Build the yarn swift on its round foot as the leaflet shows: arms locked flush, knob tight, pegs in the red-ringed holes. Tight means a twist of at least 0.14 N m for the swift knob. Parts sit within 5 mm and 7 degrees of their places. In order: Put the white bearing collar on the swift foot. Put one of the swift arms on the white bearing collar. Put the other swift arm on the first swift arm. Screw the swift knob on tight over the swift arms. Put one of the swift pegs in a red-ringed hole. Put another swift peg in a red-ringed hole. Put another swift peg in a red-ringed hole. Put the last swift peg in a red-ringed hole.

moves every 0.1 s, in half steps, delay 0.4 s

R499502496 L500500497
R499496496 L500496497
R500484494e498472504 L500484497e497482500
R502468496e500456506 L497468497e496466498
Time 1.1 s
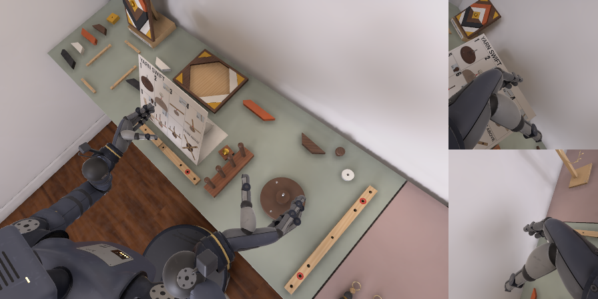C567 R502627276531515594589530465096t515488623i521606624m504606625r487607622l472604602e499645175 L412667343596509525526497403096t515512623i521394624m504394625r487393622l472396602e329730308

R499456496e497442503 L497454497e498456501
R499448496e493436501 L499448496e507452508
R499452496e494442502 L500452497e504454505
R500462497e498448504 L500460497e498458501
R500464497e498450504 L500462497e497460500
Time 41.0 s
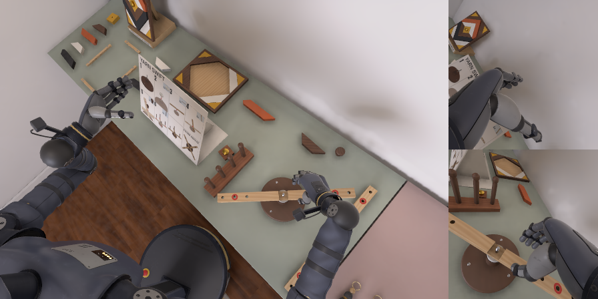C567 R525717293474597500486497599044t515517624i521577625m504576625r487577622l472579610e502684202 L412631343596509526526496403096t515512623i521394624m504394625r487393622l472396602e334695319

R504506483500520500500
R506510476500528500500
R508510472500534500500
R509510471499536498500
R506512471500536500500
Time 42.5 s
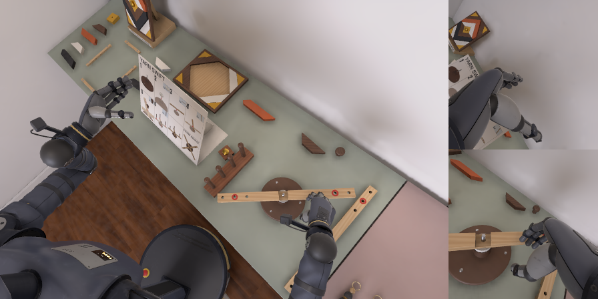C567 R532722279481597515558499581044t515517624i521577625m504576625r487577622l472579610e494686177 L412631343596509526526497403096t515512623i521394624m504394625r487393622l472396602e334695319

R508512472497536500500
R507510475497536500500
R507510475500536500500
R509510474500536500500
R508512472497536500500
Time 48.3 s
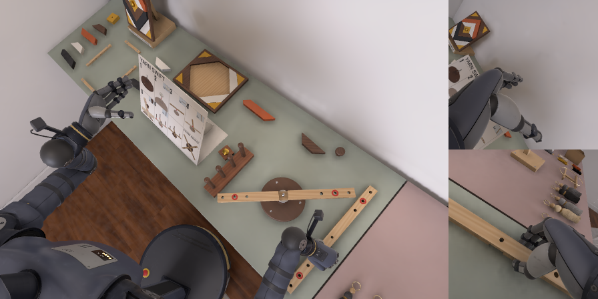C567 R546749249513598516578500437025t516525624i522566625m504565625r488563622l472562610e477711187 L412631343596509526526496403096t515512623i521394624m504394625r487393622l472396602e334695319

R499460498
R500444497
R500436497
R500422497e532478512
R497412500e537474515
R494408505500494500500e538474520
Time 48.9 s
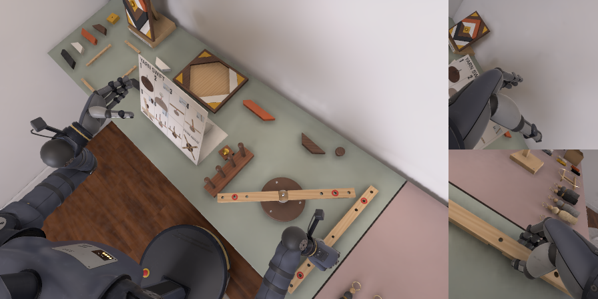C567 R546744249513598516578500437025t517525624i524566625m503564625r488562622l472562610e478710187 L412631343596509526526496403096t515512623i521394624m504394625r487393622l472396602e334695319

R488418513500488500500t502544479i496475490r501493497e534476521
R477450528502478499500e522484516
R466484540503470500500e509494511
R461500547503464500500r500495498
R461500547503464500500
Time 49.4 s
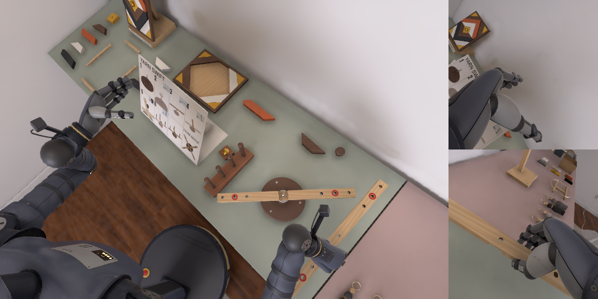C567 R545721250513598516580500440025t517525624i524566625m503564625r488562622l472562610e486703188 L412631343596509526526496403096t515512623i521394624m504394625r487393622l472396602e334695319

R461502547503464500500
R463500545502464499500
R463500545502464499500t500543479m502486494
R463500545504466499500
R463500545504466499500e509496516
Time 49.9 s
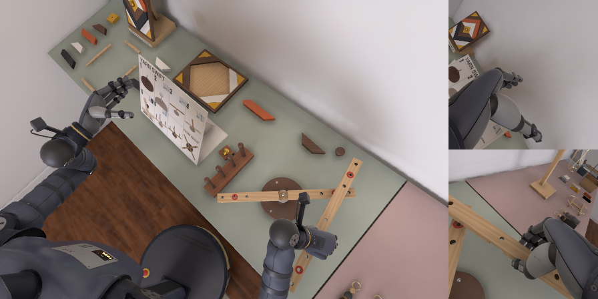C567 R536717262507598520594500465025t517525624i520567625m503564625r487561621l472562610e486703189 L412631343596509526526496403096t515512623i521394624m504394625r487393622l472396602e334695319

R464500544503466500500e512494516
R470500536503470500500e510496518
R478500527503478500500e507498518
R488500513
hold
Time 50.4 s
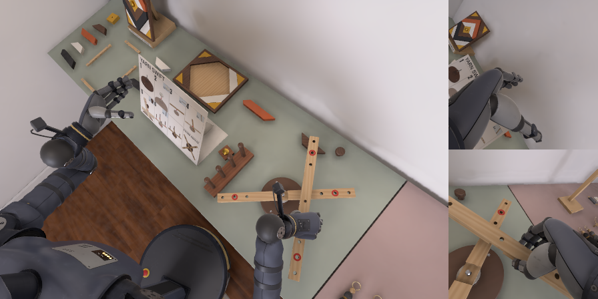C567 R525717276501597523600500498025t516525624i520566625m503564625r487562621l472562610e488702190 L412631343596509526526496403096t515512623i521394624m504394625r487393622l472396602e334695319

hold
R499500496t500543480
R495502497503498500500
R478512496504494499500
R464524495507492499500
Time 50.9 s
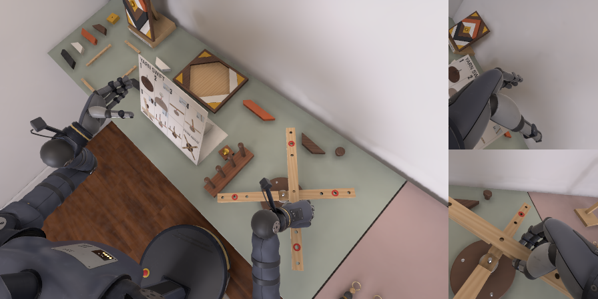C567 R521717281498597523599500511025t516525624i520566625m503564625r487562621l472562610e488702191 L412631343596509526526496403096t515512623i521394624m504394625r487393622l472396602e334695319

R464532495507492499500
R475534495
R486522496503498500500
hold
hold
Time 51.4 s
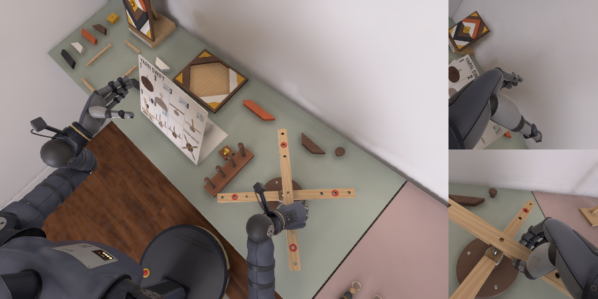C567 R516722281497596527599499516025t516525624i520566625m503564625r487562621l472562610e484705187 L412631343596509526526496403096t515512623i521394624m504394625r487393622l472396602e334695319

R500500497t499543480r501495499
hold
R500502497500502500500
R502506499498504501500r501493498l500497499
R502512499
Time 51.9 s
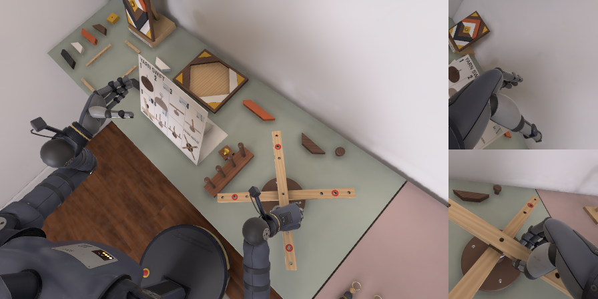C567 R514725281497596528599499517025t515525624i520566625m503564625r487562621l472562610e482706185 L412631343596509526526496403096t515512623i521394624m504394625r487393622l472396602e334695319

R500514497
hold
hold
R499502496
hold
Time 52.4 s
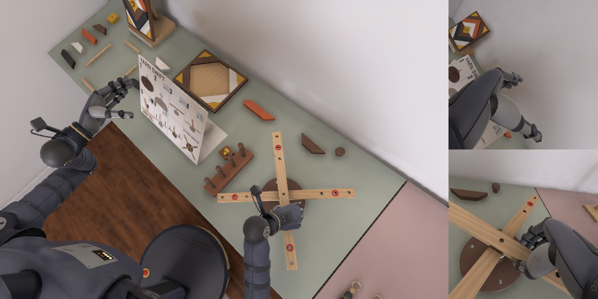C567 R514727281496596527599500515025t514525624i520566625m503565625r488563622l472561609e482707186 L412631343596509526526496403096t515512623i521394624m504394625r487393622l472396602e334695319

hold
R499506496
R497512497
R499512498500498500500
R499508498502496499500
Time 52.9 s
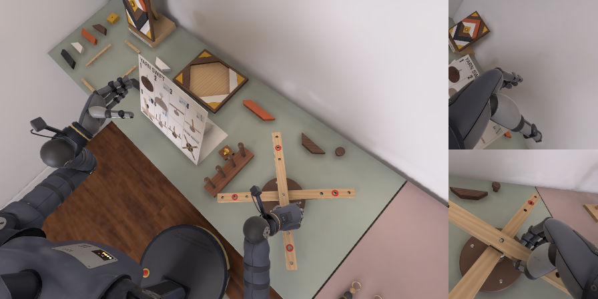C567 R514727281496596527599499515025t514525624i520566625m503565625r488563622l472561609e481707186 L412631343596509526526496403096t515512623i521394624m504394625r487393622l472396602e334695319

R499504496
R499502493500500500500
R499502493500504500500
R500502494500506500500
R500504497500506500500
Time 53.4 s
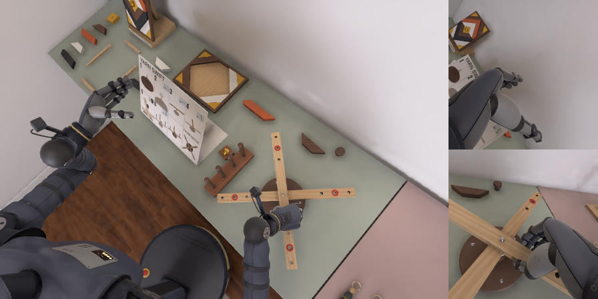C567 R514729281497596527599499517025t514525624i520566625m503565625r488563622l472561609e480707185 L412631343596509526526497403096t515512623i521394624m504394625r487393622l472396602e334695319

R502504499500502500500
R502504499500498500500
R499502498500494500500
R497502497
R498504494500500500500
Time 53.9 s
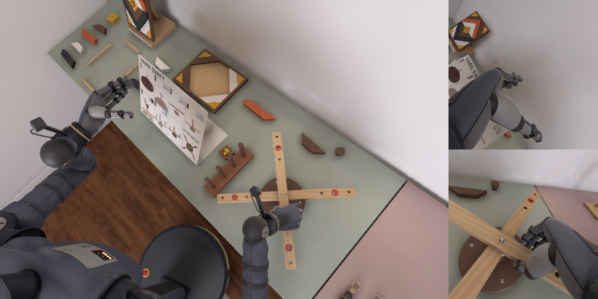C567 R514730281497596527599499513025t514525624i520566625m504564625r488563622l472561609e480708186 L412631343596509526526496403096t515512623i521394624m504394625r487393622l472396602e334695319

R499508496
R499510496501502502500
Re505498509
hold
hold
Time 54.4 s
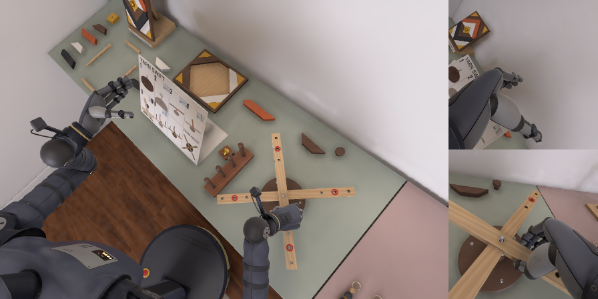C567 R514731282497596527599499515025t514525624i520566625m504564625r488563622l472561609e480708185 L412631343596509526526496403096t515512623i521394624m504394625r487393622l472396602e334695319

hold
Rt500534488i500481494m501489496r500494498l500499500
Rt500512498i501493499m500496499r500498499l500499500
R499500496t500499500i500501500m500501500r500501500l500501500
R499496496t500498500i500502500m500502500r500503500l500503500
R500480497t499498499i499503500m500504500r500504500l500504500
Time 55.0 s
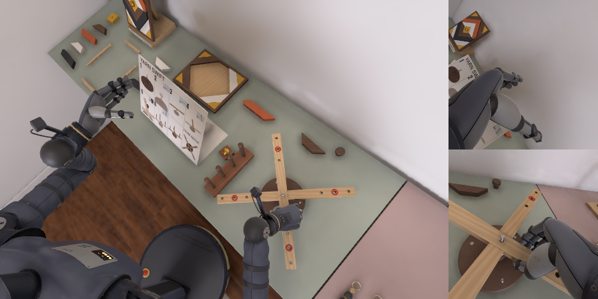C567 R514731282497596527599499515025t514525624i520566625m504565625r488563622l472561609e480707185 L412631343596509526526496403096t515512623i521394624m504394625r487393622l472396602e334695319

R500462497t499497499i499504500m500504500r500505500l500505500
R500454497t500492500i500510500m500510500r500512500l499515500
R500458497t500495500i501507500r500510500l500513500
R499476498t501498500l501510500
Ri501500500l501504500
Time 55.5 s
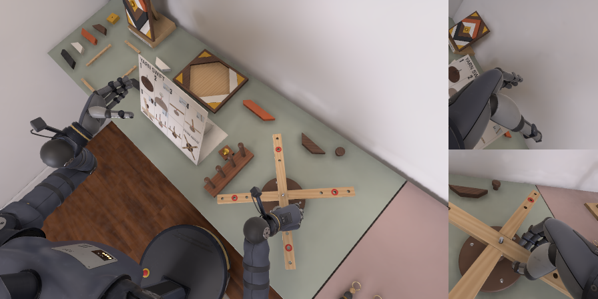C567 R514727281497596527599499515033t514521624i519570626m503568626r488567621l472565609e481706186 L412631343596509526526496403096t515512623i521394624m504394625r487393622l472396602e334695319

R499502496
hold
hold
Rt500497501i501504501m501501500r500499500
Rt500489502i502514501m501509501r500488496l501493499
Rt500479501i502520501m502519501r502467476l504476491
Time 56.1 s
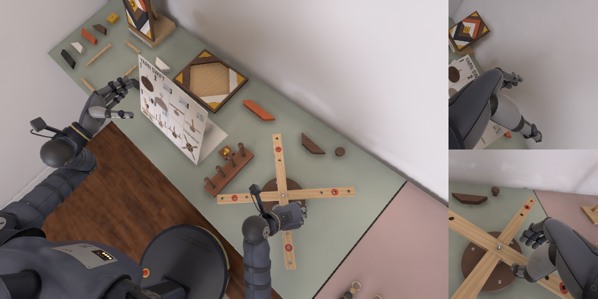C567 R514721281497596527599499515045t515517624i520576626m503577626r487577622l472579609e483705187 L412631343596509526526496403096t515512623i521394624m504394625r487393622l472396602e334695319

Rt500476499i502524498m502525500r502465456l507461471
Rt500482497m502521499r503479453l504469458
Rr502495469l503486462
Rm500504499r500500488l501498481
Rr500501497l501500495
R500498497t500504501i501497500m500496499r500500498l501501497
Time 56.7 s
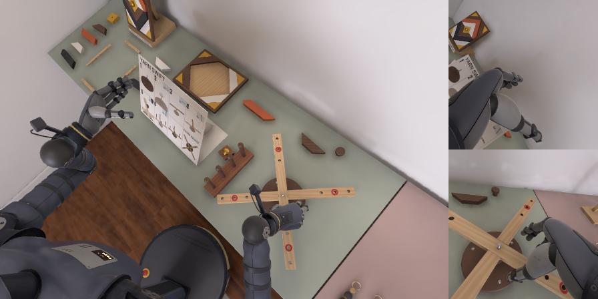C567 R514721281497596527599499515091t515494625i523601626m506599627r490541587l477545591e483705187 L412631343596509526526496403096t515512623i521394624m504394625r487393622l472396602e334695319

R500484497t500512501i501489500m500488499l500501497
R500468497m500488500r500500499
R499452498t500513500i500493498m500487500
R499444498t500512500i500492499m500487500
R500450497t500513500i500487500m500488500
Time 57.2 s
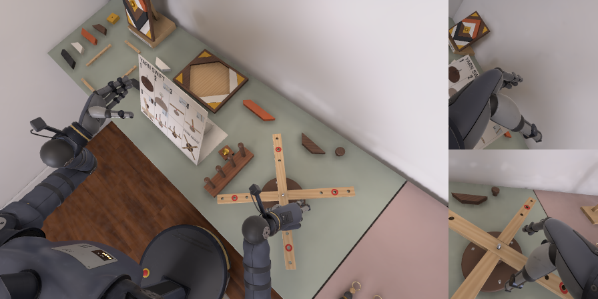C567 R514720281496596527599500515096t515490624i524600626m506604625r490540566l479539561e484705188 L412631343596509526526496403096t515512623i521394624m504394625r487393622l472396602e334695319

R499464496t500513500i500486500m500488500e524482522
R499482496t501511500i499495500m500496500r500500499l500500499
R500494497t500501500i500498500m500498500r500500501l501500500
Rt500502500i500497500m500498500r500500501
Rt501518497i499488499m500489498r500500498l500500498
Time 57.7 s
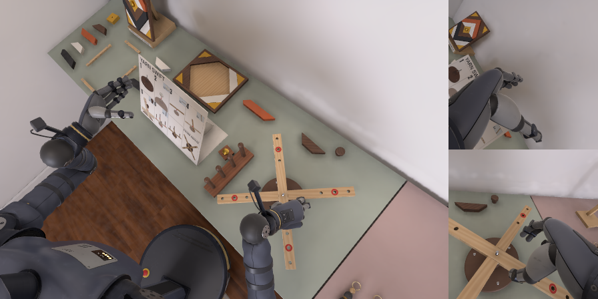C567 R514708281497596527599499515057t515511624i524582625m506583625r490540566l479539560e489701192 L412631343596509526526496403096t515512623i521394624m504394625r487393622l472396602e334695319

Rt500501500i500498500m500498500r499500500l499500500 B501500499
Rl500500501 B509500495
Rm500504501r500500501l500500501 B523500487
B532499483
Rt500499500 B530500484
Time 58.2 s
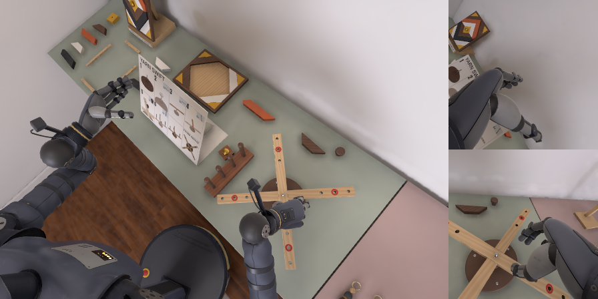C567 R514706281497596527599499515032t516525623i523572625m506573624r490540565l479539559e490701192 L412631343596509526526496403096t515512623i521394624m504394625r487393622l472396602e335695319

B518500492
B512500501
B519500512
R497498503499500499500 B529501520
B532501522
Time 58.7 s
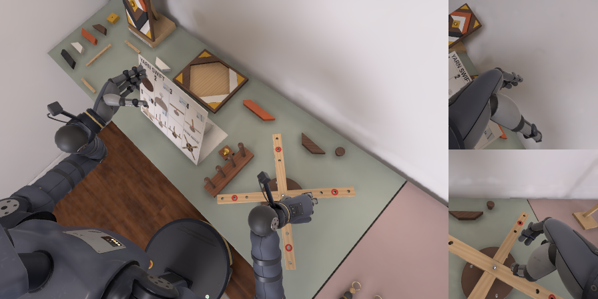C567 R523707287497596527599500510043t515517624i524576625m506576625r490540566l478539560e494701199 L424632353597509521521496402096t515512623i521394624m504394625r487393622l472396602e345695333

B523500514
hold
hold
hold
hold
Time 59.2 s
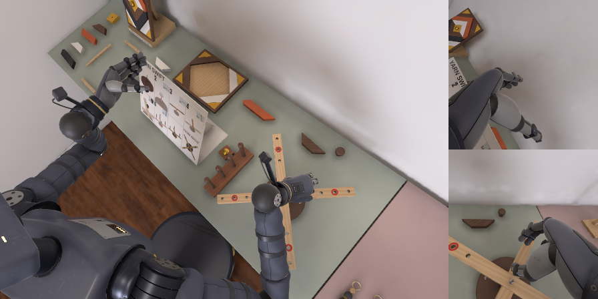C567 R524707306496596526599500515043t515517624i524576625m506576625r490540566l478539560e501700218 L422632368596510526527496404096t515512623i521394624m504394625r487393622l472396602e343696342

hold
hold
hold
hold
hold
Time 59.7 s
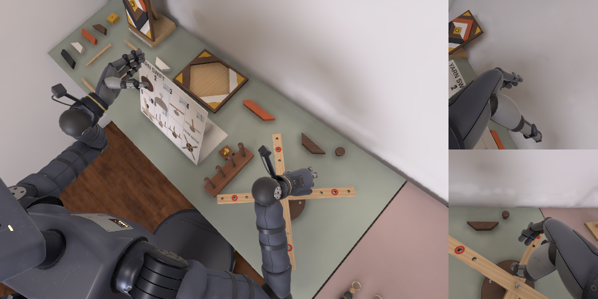C567 R523705303497596528599499515043t515517624i524576625m506576625r490540566l478539560e500700218 L420629363596508526527498404096t515512623i521394624m504394625r487393622l472396602e343696342

hold
R526514515496496498500
R552526527493490498500
R574534531490484498500
R587540534489482496500 L500498497
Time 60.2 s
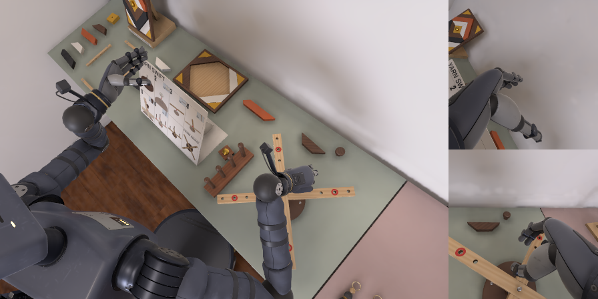C567 R523706305497596527599499516043t515517624i524576625m506576625r490540566l478539560e501700218 L421630365596509526527497404096t515512623i521394624m504394625r487393622l472396602e343696342

R595542537488482495500
R595544540488480495500
R595544540488480495500
R595544540488482495500
R595542540489482493500
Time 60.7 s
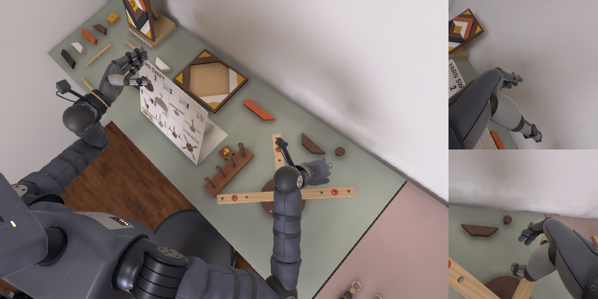C567 R541714312496598518596499527043t515517624i524576625m506576625r490540566l478539560e505696224 L421631366596509526527497404096t515512623i521394624m504394625r487393622l472396602e343696342

R591542538489482493500
R575536533490484495500
R556526526493488495500
R530514514496492495500
R510504505
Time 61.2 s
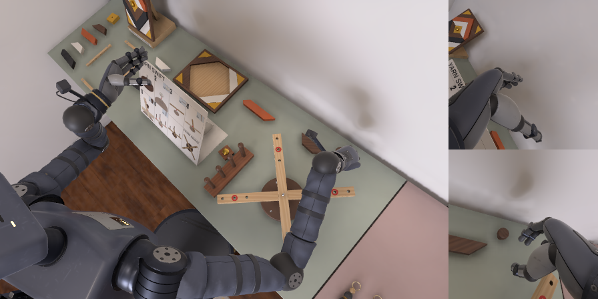C567 R567726323498600505590500544043t515517624i524576625m506576625r490540566l478539560e509692241 L421631366596509526527497404096t515512623i521394624m504394625r487393622l472396602e343696342

hold
hold
hold
hold
R501498502
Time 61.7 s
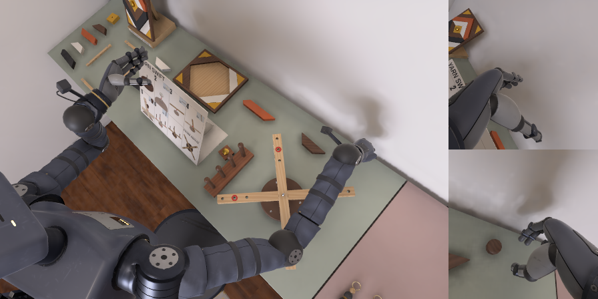C567 R577731327500600500586500551043t515517624i524576625m506576625r490540566l478539560e509689249 L421631366596509526527497404096t515512623i521394624m504394625r487393622l472396602e343696342

R501498504
hold
hold
hold
R493510514
R485522529
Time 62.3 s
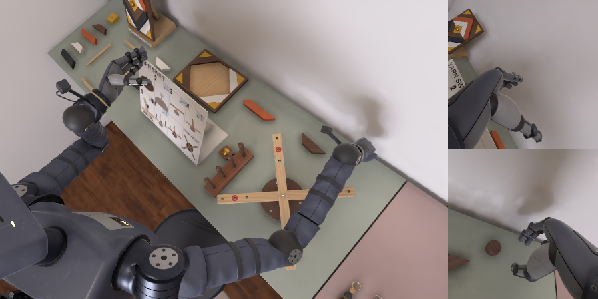C567 R577731328500600500586500551043t515517624i524576625m506576625r490540566l478539560e509689250 L421631366596509526527497404096t515512623i521394624m504394625r487393622l472396602e343696342

R480530535
R482534534
R485538526500502500500
R491536518
R495532510
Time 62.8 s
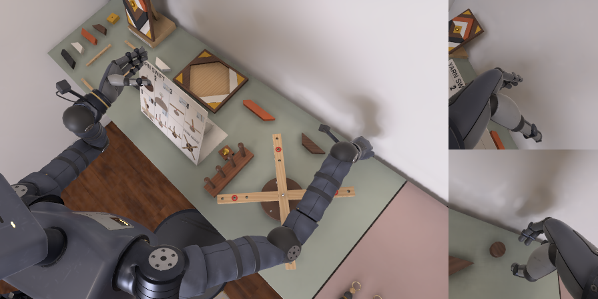C567 R575734332500600500586500551043t515517624i524576625m506576625r490540566l478539560e507691254 L421631366596509526527497404096t515512623i521394624m504394625r487393622l472396602e343696342

R497526503
R499514498
hold
R500500500
hold
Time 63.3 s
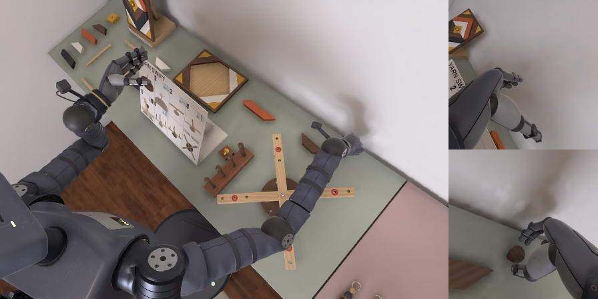C567 R572744337500600500586500551043t515517624i524576625m506576625r490540566l478539560e504693259 L421631366596509526527497404096t515512623i521394624m504394625r487393622l472396602e343696342

Rt500504500i500496500m500496500
Rt500505500
Rt500505500i500496500m500495500
Rt500504500i500496500m500496500
Rt500504500i500496500m500496500
Rt500504500i500496500m500496500
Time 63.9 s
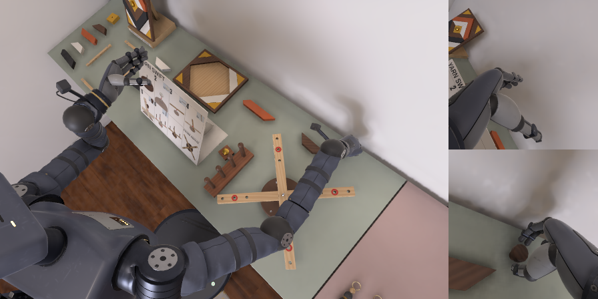C567 R572745337500600500586500551038t515520624i524573625m506573625r490540566l478539560e504693259 L421631366596509526527497404096t515512623i521394624m504394625r487393622l472396602e343696342

Rt500499500i500496500m500495500
Rt500503500i500499500m500499500
Rt501509498i499497499m500498499r500501498l501500498
Rt501516496i499496499m500497498r500500497
Rt501515496i499494499m500495498r500500497l501501497
